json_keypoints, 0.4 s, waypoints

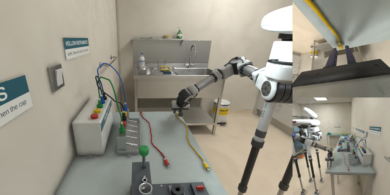R 512 -445 850, 0 -64 -77, 100 -1 0, 26. Base. Camera 805 550 1325, -7 -94 -35, -100 7 1
{"arm": {"points": [512.3, -368.1, 942.4, 489.0, -444.8, 850.2, 535.3, -445.1, 850.4]}, "base": [0.0, 0.0, 0.000]}

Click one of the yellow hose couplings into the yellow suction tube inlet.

{"arm": {"points": [511.9, -368.4, 929.0, 501.6, -445.4, 837.0, 521.9, -445.5, 837.0]}, "base": [0.0, -0.2, 0.000]}
